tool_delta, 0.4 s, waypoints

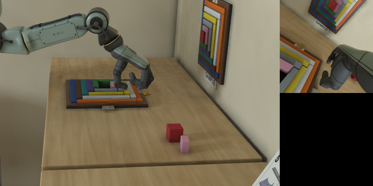R -2 487 1417, -2 100 -1, 100 2 10, 17, tips 22 31 129, 23 82 131, 8 52 89, -13 48 79. Base. Camera 542, 1 33 94, 100 -5 0

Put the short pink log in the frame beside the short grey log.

R350558501499493504501t500500500i500500500m500500500r500500500 B500500500
